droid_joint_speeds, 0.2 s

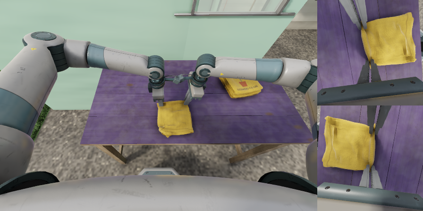R joints 73 40 -94 113 -108 75 -16, 530 -151 36, 2 11 -99, 100 2 2, 6. L joints 81 18 -104 106 75 -70 2, 521 -14 36, 3 -10 -99, -100 -1 -2, 7. Torso joints 740. Base. Head 0 58. Camera 126 -1 650, 53 0 -85, 0 -100 0

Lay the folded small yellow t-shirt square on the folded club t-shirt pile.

[0.12, 0.08, 0.07, 0.23, 0.04, 0.10, 0.09, 0.96, 0.13, 0.04, 0.07, 0.23, 0.00, -0.11, 0.21, 0.95, 0.001, 0.000, 0.000, 0.00, 0.00, 0.00]
